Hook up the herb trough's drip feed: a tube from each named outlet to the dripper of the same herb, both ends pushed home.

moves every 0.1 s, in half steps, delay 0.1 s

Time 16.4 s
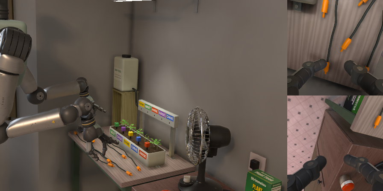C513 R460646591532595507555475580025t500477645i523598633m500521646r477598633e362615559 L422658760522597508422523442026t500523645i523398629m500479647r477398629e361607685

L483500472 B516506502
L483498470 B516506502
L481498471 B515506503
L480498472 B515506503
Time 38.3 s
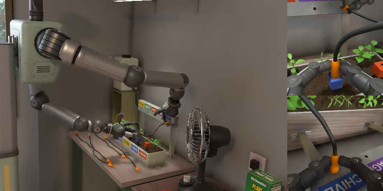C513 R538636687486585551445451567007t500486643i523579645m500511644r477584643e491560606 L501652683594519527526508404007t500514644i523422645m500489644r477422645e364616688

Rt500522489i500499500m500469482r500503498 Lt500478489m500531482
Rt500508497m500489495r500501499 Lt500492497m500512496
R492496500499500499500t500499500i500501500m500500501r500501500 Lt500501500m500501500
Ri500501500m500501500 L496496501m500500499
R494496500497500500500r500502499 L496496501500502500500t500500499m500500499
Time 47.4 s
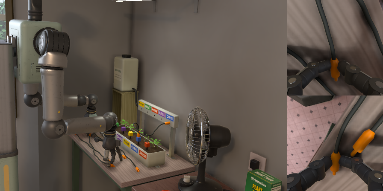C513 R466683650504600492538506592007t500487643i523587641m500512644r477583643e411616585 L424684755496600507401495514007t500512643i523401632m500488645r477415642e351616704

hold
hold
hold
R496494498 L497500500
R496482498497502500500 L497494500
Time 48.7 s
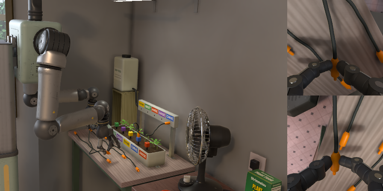C513 R459667656514599506558487581007t500487643i523579645m500512644r477578645e405615577 L426670754496599511403494522004t500511643i523417643m500489644r477414642e349616705

R478462526524526494500 L516450485506518497500
R479462527526526495500 L516450485507518499500
R485462528527526497500 L516452482507518499500
R489462529528526498500 L518452484506518497500
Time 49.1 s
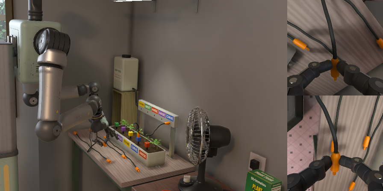C513 R455658662522596520571471564007t500487643i523579645m500512644r477578645e411613567 L430659750499599517406493535004t500511643i523421645m500489644r477414642e349616706

R496462531528524501500 L516452485506516497500
R500464533527524503500 L516452485507516499500
R504466534528524504500 L516454485507518499500
R510470532528524504500 L520456487506518497500
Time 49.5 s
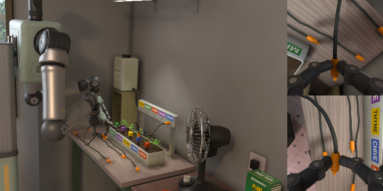C513 R454650670526590535582460542007t500487643i523579645m500512644r477578645e418611562 L435649747503598522412493546004t500511643i523422645m500489644r477414642e350616708

R514472530528526504500e551488488 L523454487506518497500
R520474531527526503500e563486491 L525456485507518499500
R523478531527524503500e545490499 L529458487507518499500
R521480529527526503500e537492504 L532460490504518499500
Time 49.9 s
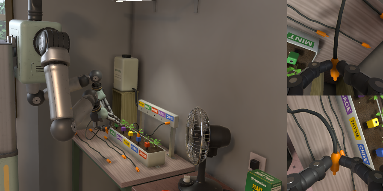C513 R457644677531582547589457517007t500487643i523579645m500512644r477578645e428609561 L440639745508596526419491558004t500511643i523422645m500489644r477414642e354615709

R521482529525526504500e536494510 L536462492504518499500
R521486529524526502500e528498518 L539466492504518499500
R521488529525526501500e516506526 L543470493503516500500
R521488529526528498500e503512533 L545474496503516500500
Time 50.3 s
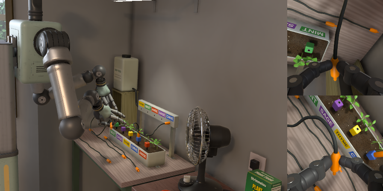C513 R462640684539574555591459491007t500487643i523579645m500512644r477578645e435608563 L448631743512595528428489568004t500511643i523422645m500489644r477414642e362615711

R523492528524530497500e493516539 L547478498501516501500
R523494528524530497500 L550482498500516500500
R520496525523528495500 L550488501499516501500
R520498525521528494500 L550492501497516503500
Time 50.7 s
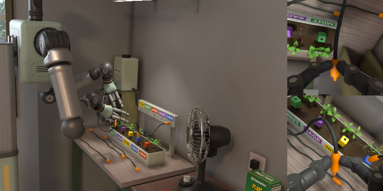C513 R468638691551563559586463464007t500487643i523579645m500512644r477578645e434611571 L459626742515595528437488576004t500511643i523422645m500489644r477414642e372612711

R520500525523528492500 L551492502497514503500
R520500525524528491500 L552494501497514503500
R520500522523526490500 L552496501496514504500
R522502524522526488500 L552498501491512505500
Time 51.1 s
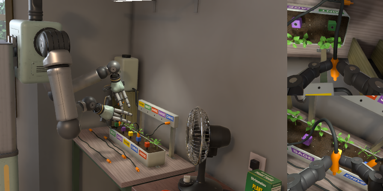C513 R473638697566550556574468441007t500487643i523579645m500512644r477578645e427614581 L471625743515596524446488583004t500511643i523422645m500489644r477414642e383608711

R522502524523526487500 L550504501490512504500
R519502523525526485500 L548508499490512504500
R519502523523524484500e482502563 L543514496490510507500
R520502525522524483500e486500567 L538520495490510507500
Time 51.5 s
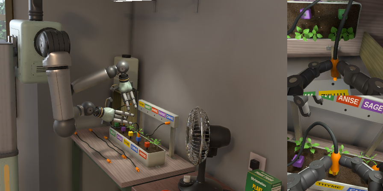C513 R479639702581534549558474422007t500487643i523579645m500512644r477578645e420616592 L483626743513598515455492589004t500511643i523422645m500489644r477414642e395603711

R520502522522522483500 L533528494488510505500
R518502519521518484500 L526528493488510505500
R512500513515512486500 L516520494491506502500
R507500507510508491500 L509514495496504501500
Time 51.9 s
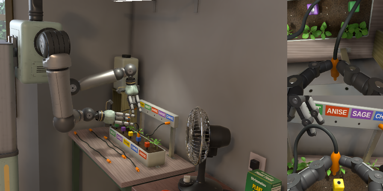C513 R484639707591516538541482411007t500487643i523579645m500512644r477578645e417616607 L491632741509599506462498593004t500511643i523422645m500489644r477414642e403597711

R503498503504504496500 L503506497
R500498500 L500500497
hold
hold
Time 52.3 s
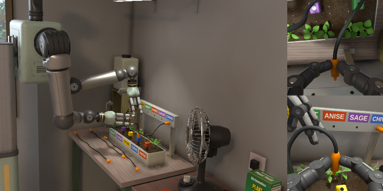C513 R485639708593510535537485408007t500487643i523579645m500512644r477578645e415615611 L492635741508600503464500593004t500511643i523422645m500489644r477414642e404596711

hold
hold
hold
hold
